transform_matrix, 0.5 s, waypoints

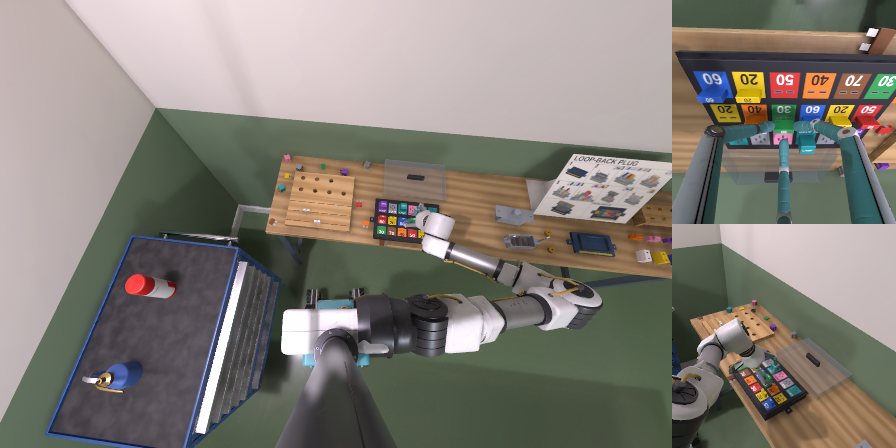R 454 -362 65, 46 -3 -89, 53 81 25, 26, tips 0 -22 199, 18 11 199, -13 8 198. Base. Camera 33 -11 1094, 36 0 -93, -1 -100 -1
matrix: -0.711 0.533 0.458 0.454 0.589 0.808 -0.026 -0.362 -0.383 0.251 -0.889 0.065; gripper: 0.026; thumb: 0.000 -0.022 0.199; index: 0.018 0.011 0.199; middle: -0.013 0.008 0.198
base: 0.000 0.000 0.000

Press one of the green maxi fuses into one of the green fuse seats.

matrix: -0.712 0.534 0.457 0.454 0.589 0.807 -0.025 -0.362 -0.383 0.251 -0.889 0.060; gripper: 0.005; thumb: 0.000 -0.013 0.197; index: 0.008 0.001 0.195; middle: -0.006 0.004 0.196
